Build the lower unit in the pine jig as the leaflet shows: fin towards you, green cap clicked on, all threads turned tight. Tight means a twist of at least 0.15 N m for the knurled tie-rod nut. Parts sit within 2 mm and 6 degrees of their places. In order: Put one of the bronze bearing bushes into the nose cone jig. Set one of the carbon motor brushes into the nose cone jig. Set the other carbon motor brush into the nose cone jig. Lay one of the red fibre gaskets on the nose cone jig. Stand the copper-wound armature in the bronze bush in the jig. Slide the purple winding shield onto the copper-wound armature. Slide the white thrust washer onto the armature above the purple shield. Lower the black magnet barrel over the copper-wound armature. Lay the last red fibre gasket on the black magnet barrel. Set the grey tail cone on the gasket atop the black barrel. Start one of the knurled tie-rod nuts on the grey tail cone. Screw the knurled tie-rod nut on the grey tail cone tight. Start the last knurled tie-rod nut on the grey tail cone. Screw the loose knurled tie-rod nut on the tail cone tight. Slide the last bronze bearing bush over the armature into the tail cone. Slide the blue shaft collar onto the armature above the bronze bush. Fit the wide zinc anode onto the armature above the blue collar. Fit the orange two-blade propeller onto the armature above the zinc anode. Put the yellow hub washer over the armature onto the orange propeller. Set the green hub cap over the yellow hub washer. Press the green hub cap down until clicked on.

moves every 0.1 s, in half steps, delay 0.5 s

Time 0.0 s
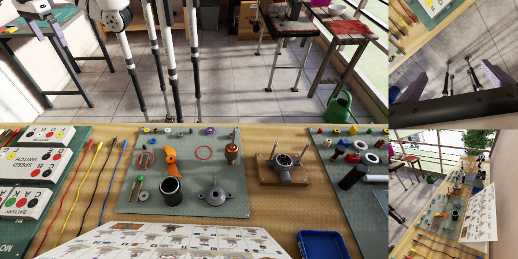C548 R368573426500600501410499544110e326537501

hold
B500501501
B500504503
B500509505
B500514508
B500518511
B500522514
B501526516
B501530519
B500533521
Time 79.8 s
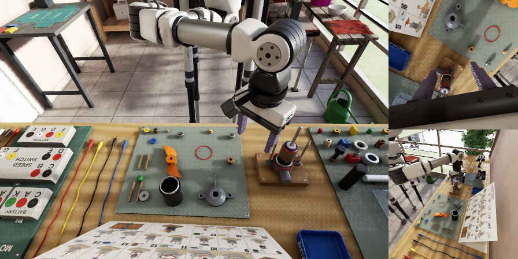C548 R521601330499600500433499574069e460551395

R403538474
R403538474
R407540474
R421540479
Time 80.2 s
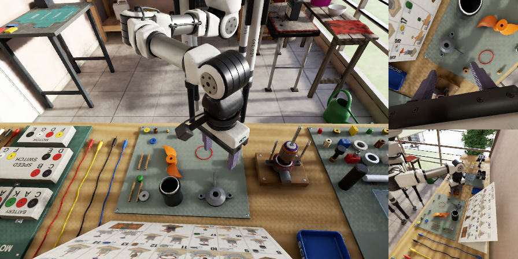C548 R500609324500600500433499574069e453557400

R446536486
R471526492
hold
R499502498
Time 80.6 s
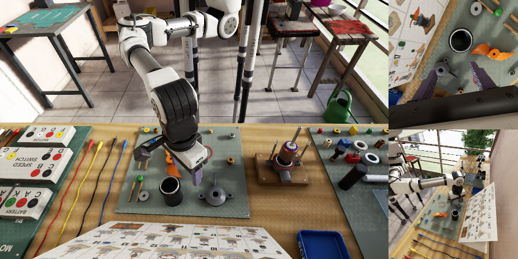C548 R480617319500600501433499574069e449562403

R502500499
hold
hold
R500514506
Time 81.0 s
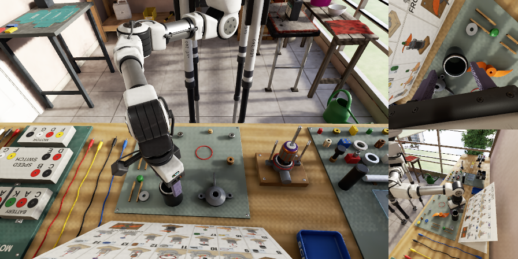C548 R472623317500600501433499574069e448565403

R499526511
R500528508
R499520502
R500512500
hold
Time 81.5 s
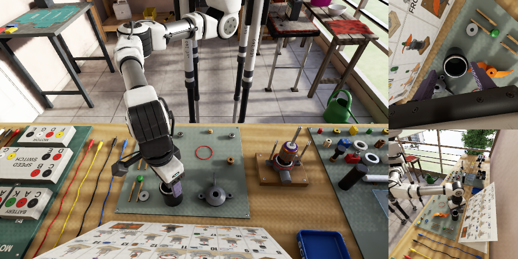C548 R472624317500600500433499574069e448566403

hold
R501500502500500500478
hold
R500500500
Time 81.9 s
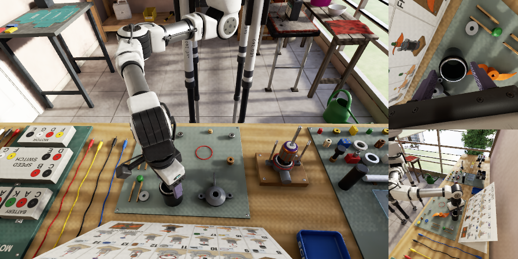C548 R472628318500600500433499574069e447568404

hold
hold
hold
hold
hold
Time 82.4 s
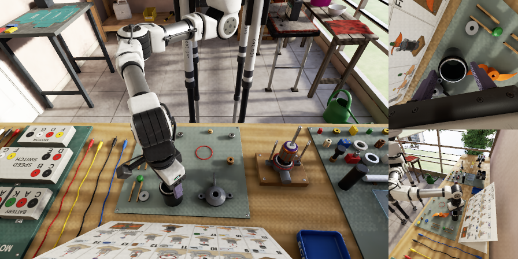C548 R472628318500600500433499574069e447568404

R502474501500500500490
R507446502
R526418505
R547406512
R570414518
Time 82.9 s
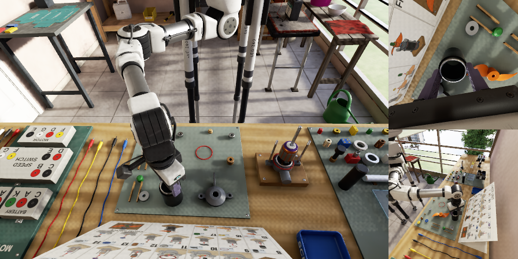C548 R472628318500600500433499574052e447568404

R585428521
R594436523
R594438523
R595438525
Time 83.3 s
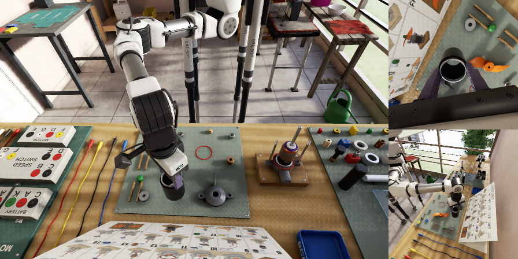C548 R477614320499600500433499574052e448560404

R595440525
R595440525
R595440525
R596440522
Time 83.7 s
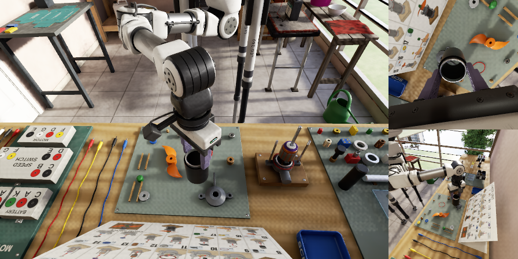C548 R496600324499600500433499574052e453552402

R594440523e550460479
R595438525e555458480
R595438525e557462482
R595442525e561466480
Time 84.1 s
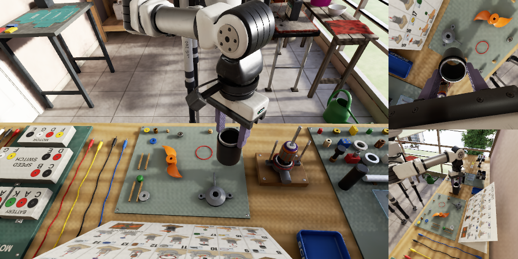C548 R517587329499600500433499574052e461545397

R592454524e561472480
R579498521e544492481
R561550516e523516479
R531588508e499534482
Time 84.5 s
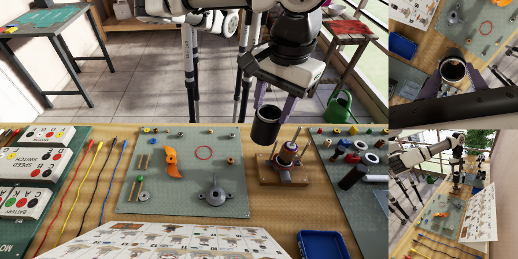C548 R537575334499600500433499574052e472536392

R509598502e485540485
R498582501e485536490
R498558501e490524495
R500528500e495512497
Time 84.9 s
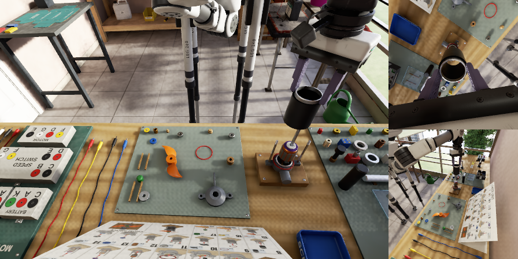C548 R554574339499600500433499574052e482535388

R500506500e498504499
hold
hold
R501512502
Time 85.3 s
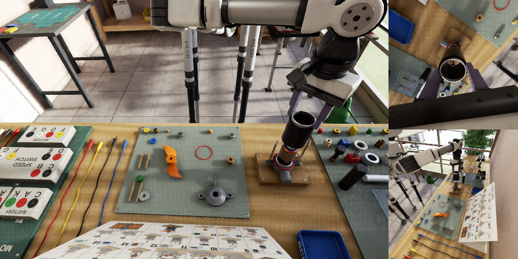C548 R555592339499600500433499574052e479542386

R501526502
R501526502
R500516500
R501516502
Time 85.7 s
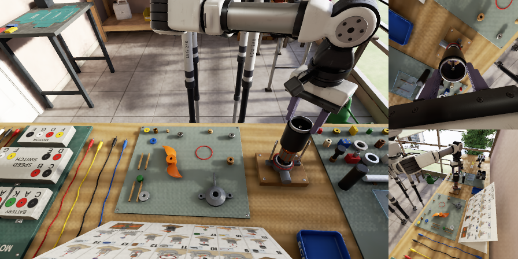C548 R555594339499600500433499574052e479543385

R501522502
R500536500
R500546500
R501548502
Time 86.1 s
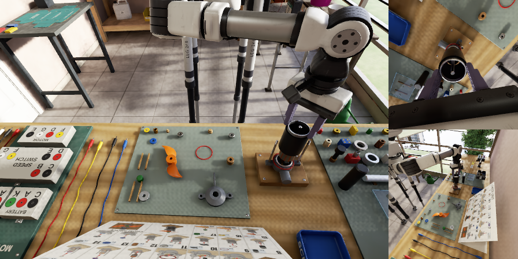C548 R555599339499600500433499574052e479545385

R501544502
R501530502
R500518500
R500510500
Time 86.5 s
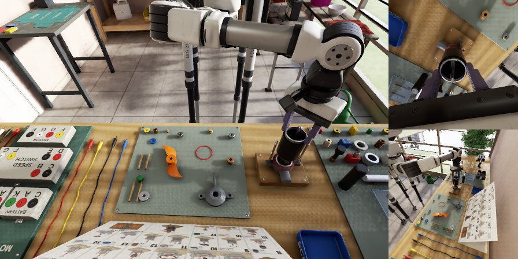C548 R555607339499600500433499574052e478548384

R500508500502500499500
hold
hold
R500504500500500500510
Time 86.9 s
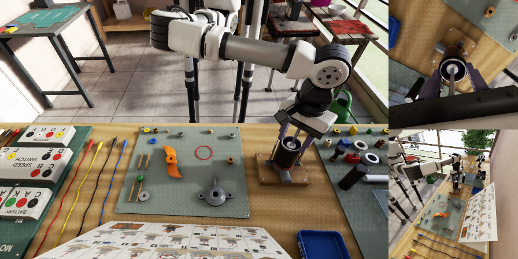C548 R556615339499600500433499574052e478552383

R500504500500500500508
hold
hold
R500496500
R500472500
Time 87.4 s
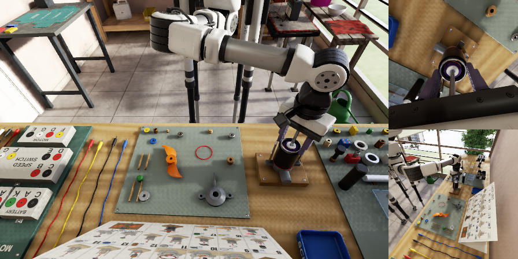C548 R556615339499600500433499574052e478553382

R500446500
R496416501
R489400505
R466404512
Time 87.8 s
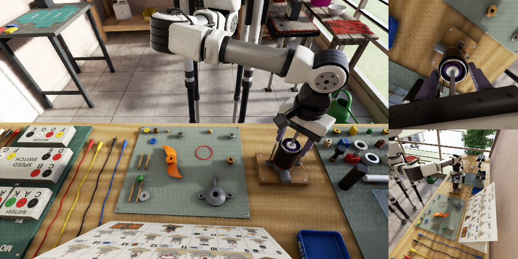C548 R556616339499600501433499574060e478553382

R437428518500500500512
R413474525
R402516530
R401542531e419518559
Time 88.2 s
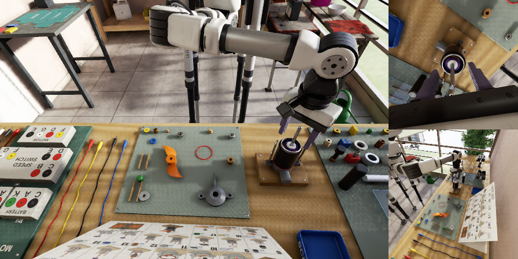C548 R555602339499600500433499574060e478545385

R401550531
R402552530
R402554530
R406558529
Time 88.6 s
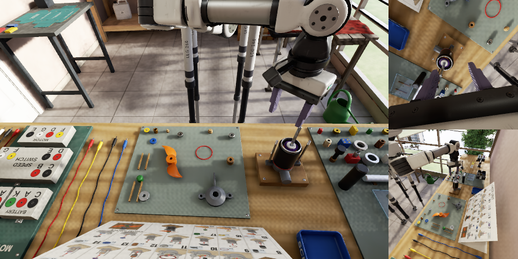C548 R541591344500600500433500574067e464543395

R410566528
R421578523
R433588519
R452598514
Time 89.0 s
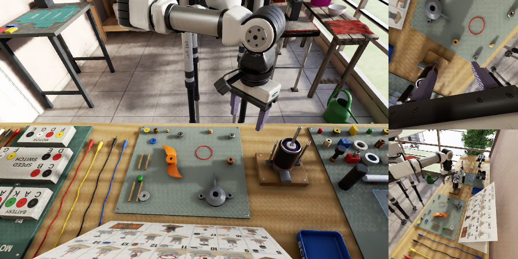C548 R520602351500600500433500574072e448549409

R470600511
R485584506
R492560502
R498532501
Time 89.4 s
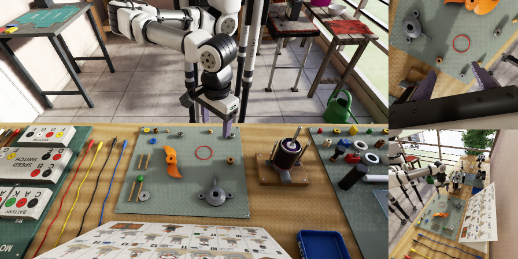C548 R502617356500600500433500574072e438558421

hold
hold
hold
hold
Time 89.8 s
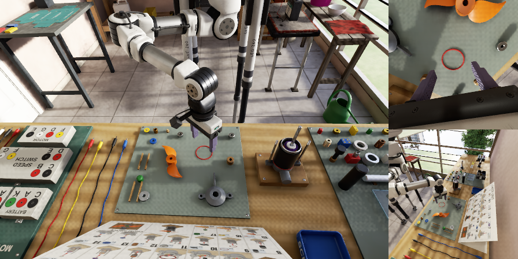C548 R496636358500600501433500574072e435567423

R501520498
R501538498
R501540498
R500528500
R500514500
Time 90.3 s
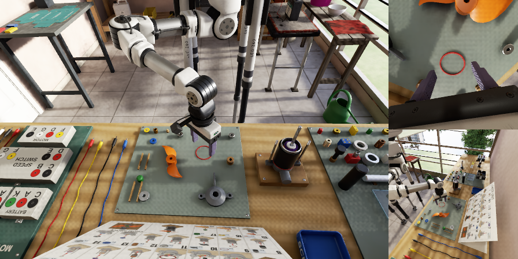C548 R496639358500600500433499574072e435567423

hold
R500502500500500500497
hold
hold
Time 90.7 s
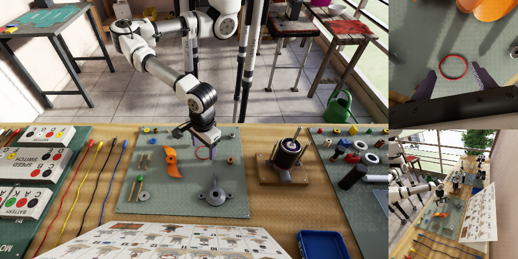C548 R496646358500600501433499574072e435571422

hold
R500502500500500500497
hold
R500502500500500500497
hold
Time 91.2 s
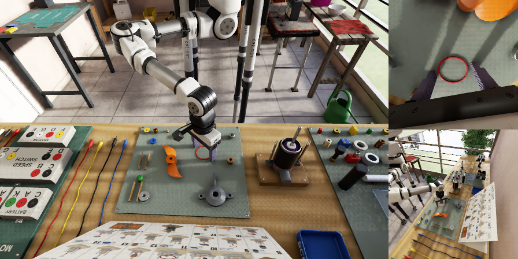C548 R496647358500600501433499574070e435571422

R500502500500500500497
hold
R500502500500500500497
hold
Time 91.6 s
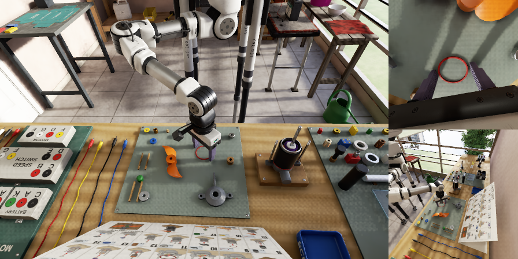C548 R496647358500600501433499574064e435571422

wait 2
R504478499
R510450497
R523424493
R538412489
R553410483
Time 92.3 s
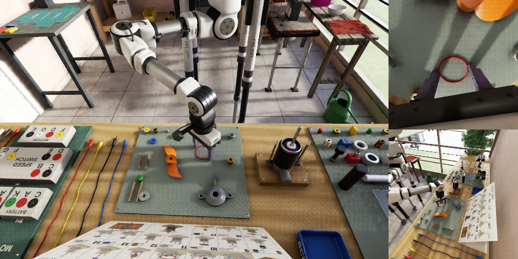C548 R496647358500600501433499574060e435571422

R563416480
R571420478
R574424477
R576426476
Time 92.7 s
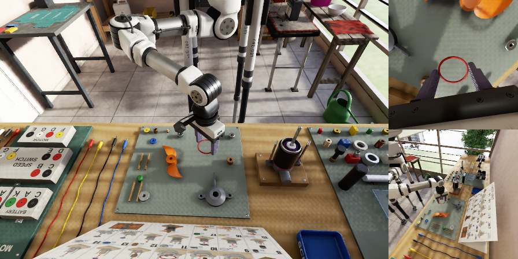C548 R501632357500600500433499574060e437564419

R576428476
R576428476
R576426476
R576426476
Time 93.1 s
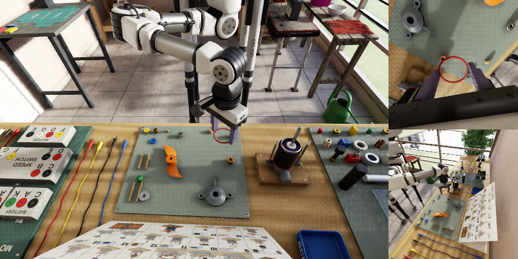C548 R515615352499600501433499574060e446555409

R578430476
R584442474
R586462473
R569516480
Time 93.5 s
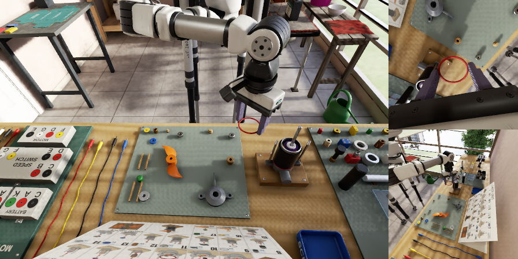C548 R531599347499600501433499574060e459547398

R546568485
R523598491
R508602498
R500582500
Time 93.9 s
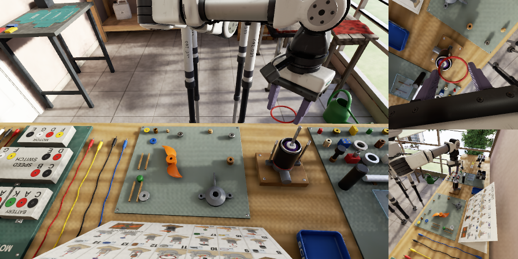C548 R549586341499600501433499574060e475541389

R498558501
R500530500
hold
hold
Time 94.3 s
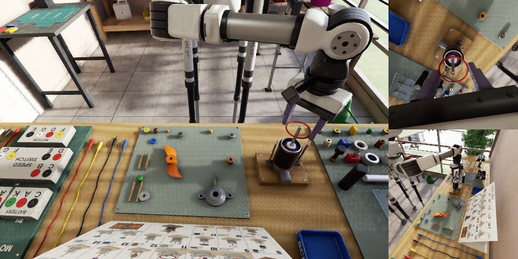C548 R556604339499600501433499574060e478548383

hold
hold
hold
R498504501
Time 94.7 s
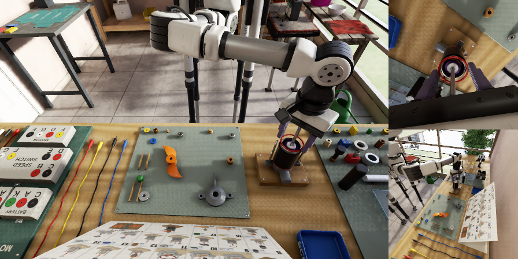C548 R556612339499600501433499574060e478552383

R498508501
R498510501
R500510500
R500512500
R500512500
R500512500
R500512500
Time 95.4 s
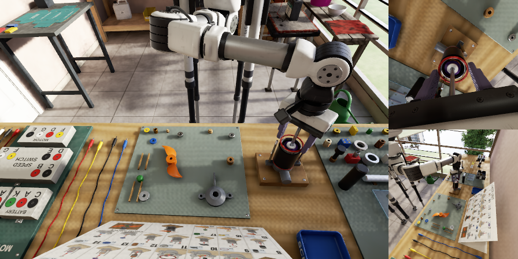C548 R555613339499600501433499574060e477553383

hold
R500500500
hold
hold
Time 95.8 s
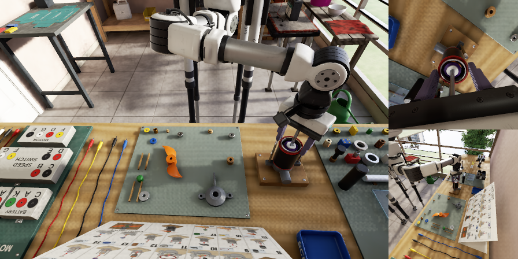C548 R555615339499600500433499574060e477554382

hold
hold
hold
R500500500500500500508
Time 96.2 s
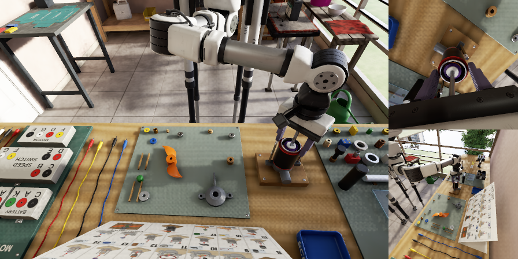C548 R555616339499600500433499574060e477554382

hold
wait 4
R498492501
R498470499
R486450494
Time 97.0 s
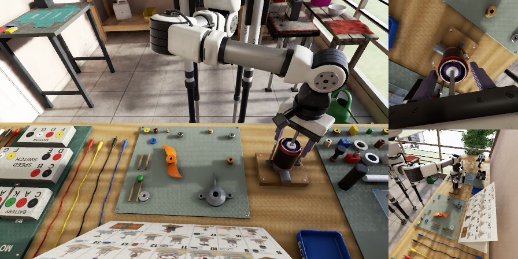C548 R555616339499600500433499574068e477554382

R455446482500498500500
R427464469500498500508
R410504461500498500500
R407536460500496500500
R407554460500496500500
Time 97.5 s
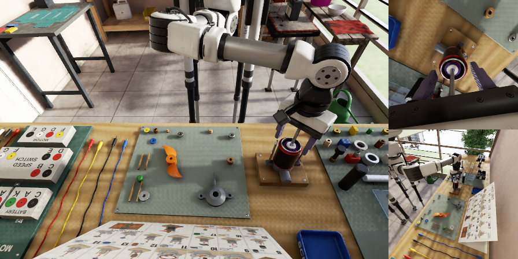C548 R554610339499600500433499574068e477551383

R407558460
R408560462500498500500
R410558461500496500500
R412560463
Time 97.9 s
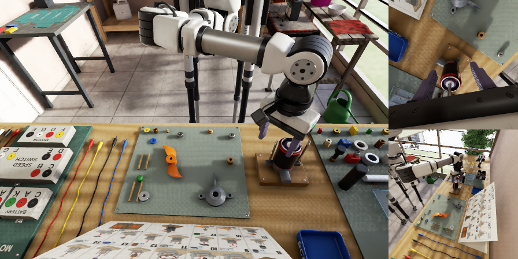C548 R536609331500600501431499573072e468553388

R420558467499498502500
R441550475498498501500
R465538485
R486520494
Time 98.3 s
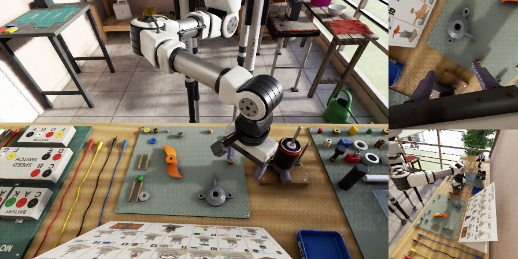C548 R517622323500600501430499571076e460561392

hold
hold
hold
R500518500
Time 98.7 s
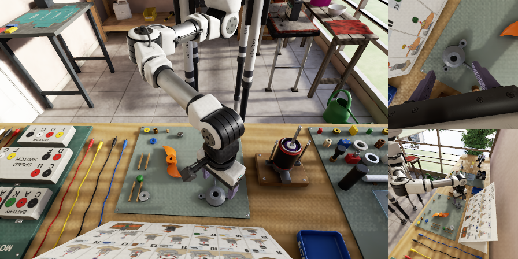C548 R504633318500600501429500570076e457567394

R500538500
R500550500
R500552500
R500540500
R500526500
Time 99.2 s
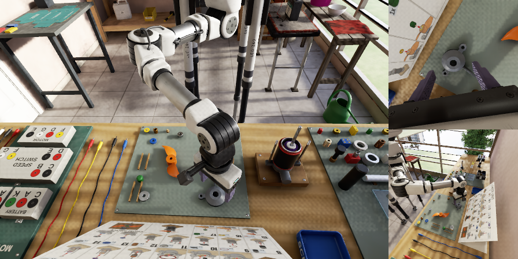C548 R503633318500600500429500570076e457568394

R500512500
hold
hold
R500500500501500502480
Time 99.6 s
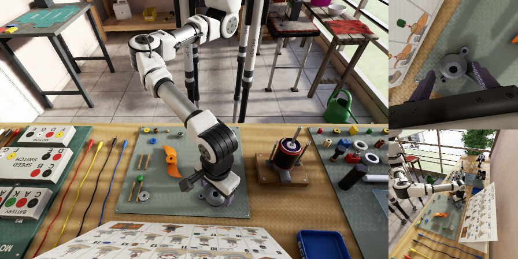C548 R503644318500600501429500570076e457573393

hold
R500500500500500500500
hold
R500500500500500500494
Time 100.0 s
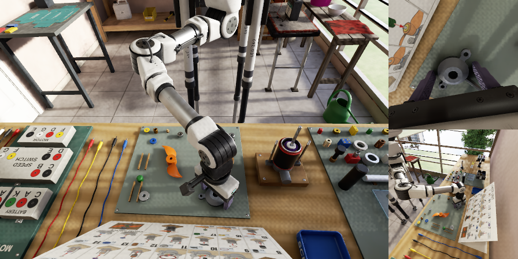C548 R503646318500600500429500570076e457574393

hold
hold
hold
R500474500
